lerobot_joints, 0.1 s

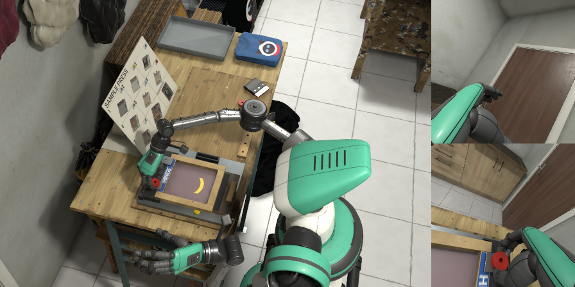R joints 99 34 -86 70 112 -65 -35, 608 -90 84, -6 0 -100, 37 93 -2, 26, tips 14 25 124, 25 66 125, 6 66 124, -10 40 61, -21 40 55. L joints 57 14 8 144 -11 -93 67, 450 326 457, 99 -12 -9, -15 -89 -44, 96, tips 15 12 123, 21 -106 124, 4 -106 125, -13 -107 122, -28 -104 102. Torso joints 220. Base. Camera 166 878 1640, 14 -61 -78, -96 -26 4
{"right_j1.pos": 99.0, "right_j2.pos": 34.4, "right_j3.pos": -86.2, "right_j4.pos": 70.3, "right_j5.pos": 111.5, "right_j6.pos": -65.2, "right_j7.pos": -35.5, "right_grip.pos": 27, "right_thumb_x.pos": 13.7, "right_thumb_y.pos": 24.6, "right_thumb_z.pos": 123.9, "right_index_x.pos": 24.8, "right_index_y.pos": 65.9, "right_index_z.pos": 125.3, "right_middle_x.pos": 6.1, "right_middle_y.pos": 66.0, "right_middle_z.pos": 124.5, "right_ring_x.pos": -9.8, "right_ring_y.pos": 40.1, "right_ring_z.pos": 61.2, "right_little_x.pos": -20.6, "right_little_y.pos": 39.6, "right_little_z.pos": 55.0, "left_j1.pos": 57.1, "left_j2.pos": 14.1, "left_j3.pos": 7.8, "left_j4.pos": 144.1, "left_j5.pos": -11.0, "left_j6.pos": -93.2, "left_j7.pos": 66.6, "left_grip.pos": 100, "left_thumb_x.pos": 15.0, "left_thumb_y.pos": 12.0, "left_thumb_z.pos": 123.1, "left_index_x.pos": 21.1, "left_index_y.pos": -105.6, "left_index_z.pos": 124.2, "left_middle_x.pos": 4.0, "left_middle_y.pos": -106.2, "left_middle_z.pos": 125.3, "left_ring_x.pos": -12.6, "left_ring_y.pos": -106.9, "left_ring_z.pos": 121.5, "left_little_x.pos": -28.1, "left_little_y.pos": -104.4, "left_little_z.pos": 102.2, "t1.pos": 220.1, "forward.pos": 0.0, "left.pos": 0.0, "turn_left.pos": 0.0}

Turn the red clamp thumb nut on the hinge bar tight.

{"right_j1.pos": 104.6, "right_j2.pos": 39.3, "right_j3.pos": -94.5, "right_j4.pos": 83.8, "right_j5.pos": 96.9, "right_j6.pos": -54.8, "right_j7.pos": 0.9, "right_grip.pos": 12, "right_thumb_x.pos": 18.1, "right_thumb_y.pos": 52.5, "right_thumb_z.pos": 114.4, "right_index_x.pos": 22.1, "right_index_y.pos": 50.3, "right_index_z.pos": 120.4, "right_middle_x.pos": 5.5, "right_middle_y.pos": 54.6, "right_middle_z.pos": 120.1, "right_ring_x.pos": -9.8, "right_ring_y.pos": 40.2, "right_ring_z.pos": 58.9, "right_little_x.pos": -20.7, "right_little_y.pos": 39.3, "right_little_z.pos": 53.5, "left_j1.pos": 56.6, "left_j2.pos": 14.1, "left_j3.pos": 7.8, "left_j4.pos": 144.2, "left_j5.pos": -11.1, "left_j6.pos": -93.0, "left_j7.pos": 66.7, "left_grip.pos": 100, "left_thumb_x.pos": 15.0, "left_thumb_y.pos": 11.9, "left_thumb_z.pos": 123.1, "left_index_x.pos": 21.1, "left_index_y.pos": -105.6, "left_index_z.pos": 124.2, "left_middle_x.pos": 4.0, "left_middle_y.pos": -106.2, "left_middle_z.pos": 125.3, "left_ring_x.pos": -12.6, "left_ring_y.pos": -106.9, "left_ring_z.pos": 121.5, "left_little_x.pos": -28.1, "left_little_y.pos": -104.4, "left_little_z.pos": 102.2, "t1.pos": 221.7, "forward.pos": 0.0, "left.pos": -0.1, "turn_left.pos": 0.0}
